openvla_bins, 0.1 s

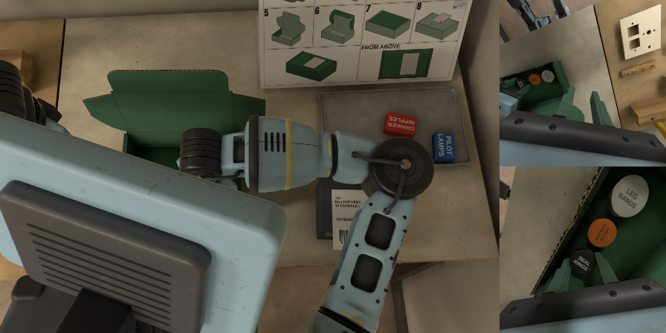R -76 52 991, 0 34 94, -71 -67 24, 44. L -325 -24 835, 2 33 94, -87 -46 18, 30. Base. Camera 978, -1 -33 -94

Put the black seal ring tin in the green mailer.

128 128 129 128 128 128 89 128 128 128 128 128 128 69 128 128 128
